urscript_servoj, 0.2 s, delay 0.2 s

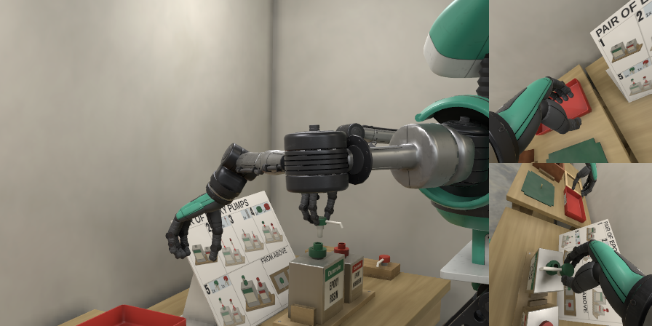R joints 60 63 -60 115 88 -61 -18, 434 -149 249, 0 -1 -100, 45 90 -1, 22, tips 16 27 124, 25 64 126, 7 64 125, -10 43 56, -22 42 51. L joints 97 64 -103 110 -122 59 -120, 527 247 246, -1 0 -100, -100 -5 1, 48, tips 15 -16 124, 21 -78 125, 4 -79 125, -12 -79 122, -27 -81 109. Torso joints 342. Base. Camera -282 1525 674, 48 -86 -16, -87 -48 1
servoj([1.0398, 1.1015, -1.0429, 2.0145, 1.5340, -1.0701, -0.3132]) # right
rq_move(196) # right
set_thumb([0.016, 0.027, 0.124]) # right
set_index([0.025, 0.064, 0.126]) # right
set_middle([0.007, 0.064, 0.125]) # right
set_ring([-0.010, 0.043, 0.056]) # right
set_little([-0.022, 0.042, 0.051]) # right
servoj([1.6955, 1.1091, -1.7961, 1.9167, -2.1350, 1.0349, -2.0979]) # left
rq_move(128) # left
set_thumb([0.015, -0.016, 0.124]) # left
set_index([0.021, -0.078, 0.125]) # left
set_middle([0.004, -0.079, 0.125]) # left
set_ring([-0.012, -0.079, 0.122]) # left
set_little([-0.027, -0.081, 0.109]) # left
set_torso([0.342])
set_base([0.000, 0.000, 0.0000])

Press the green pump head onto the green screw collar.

servoj([1.0540, 1.0407, -1.0484, 1.9992, 1.5383, -1.0991, -0.3406]) # right
rq_move(235) # right
set_thumb([0.020, 0.058, 0.112]) # right
set_index([0.022, 0.047, 0.119]) # right
set_middle([0.006, 0.051, 0.119]) # right
set_ring([-0.010, 0.044, 0.055]) # right
servoj([1.6953, 1.1094, -1.7961, 1.9164, -2.1344, 1.0340, -2.0984]) # left
set_ring([-0.012, -0.078, 0.122]) # left
set_base([0.000, 0.000, 0.0002])
